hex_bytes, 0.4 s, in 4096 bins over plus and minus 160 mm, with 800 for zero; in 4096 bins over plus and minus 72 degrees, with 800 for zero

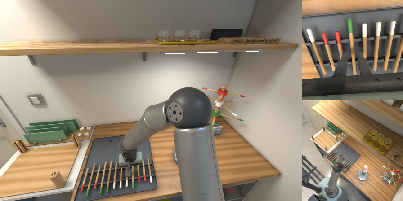R -103 662 389, -1 100 9, -99 0 -15, 23. Base. Head -9 30. Camera 724, 0 51 86, 100 0 0

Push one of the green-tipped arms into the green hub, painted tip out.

80280288B8018057FCC9D800800800800800
